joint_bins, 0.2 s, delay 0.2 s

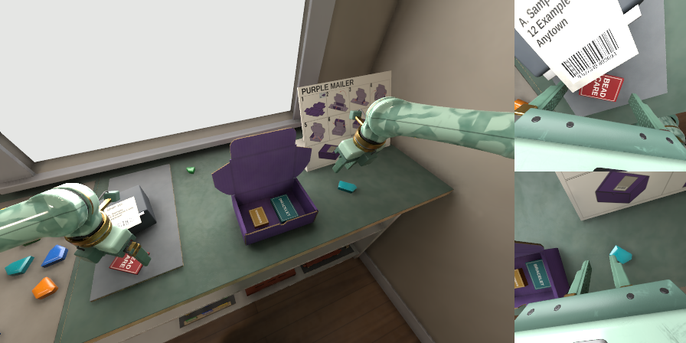R joints 102 47 -107 90 106 -74 45, 585 -264 917, 24 9 -97, 35 -94 1, 34. L joints 44 75 -57 129 98 -99 70, 347 333 843, 0 0 -100, -20 -98 0, 110. Torso joints 300. Base. Head 0 46. Camera 162 0 1336, 69 0 -72, 0 -100 0

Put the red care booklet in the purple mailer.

128 128 128 128 128 128 128 79 127 127 128 128 127 129 128 193 128 128 128 128 128 128
